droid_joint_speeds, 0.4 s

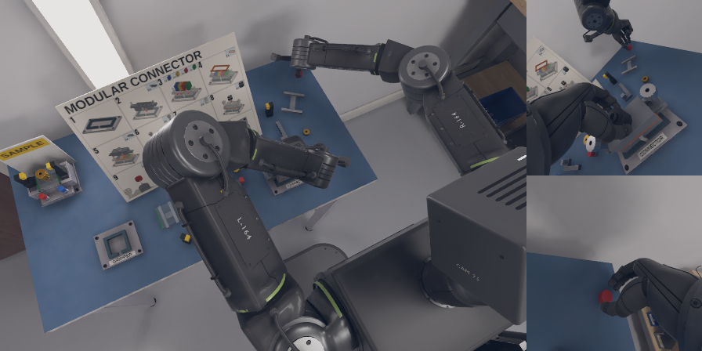R joints 91 14 -123 55 70 -63 98, 688 -185 876, 0 0 -100, 73 -68 0, 29, tips 13 19 105, 20 60 106, 6 60 105, -8 34 55, -18 33 50. L joints 116 10 -126 129 53 -67 125, 405 -4 940, 0 0 -100, -99 10 0, 31, tips 21 -17 104, 21 -61 105, 4 -61 105, -8 -36 47, -18 -35 43. Torso joints 724. Base. Camera 151 245 1711, 30 -19 -94, -44 -90 4

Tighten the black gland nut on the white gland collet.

[-0.04, -0.01, 0.00, -0.03, -0.02, 0.02, 0.01, 0.95, 0.000, 0.023, 0.000, 0.000, -0.020, 0.000, 0.000, -0.017, 0.000, 0.000, 0.000, 0.000, 0.000, 0.000, 0.000, 0.05, 0.02, 0.03, 0.02, 0.06, 0.00, -0.04, 0.48, -0.015, 0.014, 0.000, -0.002, -0.012, 0.001, 0.001, -0.008, 0.000, 0.000, 0.004, 0.012, 0.000, 0.004, 0.008, 0.000, 0.000, 0.000, 0.000]
